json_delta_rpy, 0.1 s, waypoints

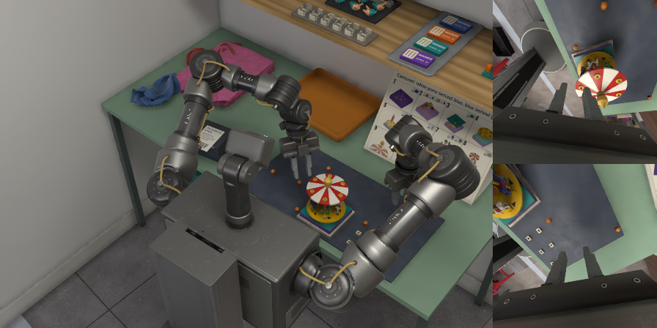R 555 -196 158, 0 0 -100, 90 -43 0, 31. L 444 83 193, -19 -27 -94, 79 -61 1, 30. Base. Camera -653 -635 1566, 53 46 -71, 61 -79 -5

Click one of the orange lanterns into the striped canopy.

{"right": {"position": {"x": -0.5, "y": 0.1, "z": 0.1}, "rotation": {"roll": -0.2, "pitch": -0.2, "yaw": -0.6}}, "left": {"position": {"x": -0.9, "y": 6.4, "z": -4.5}, "rotation": {"roll": -1.4, "pitch": 1.6, "yaw": 23.0}}}
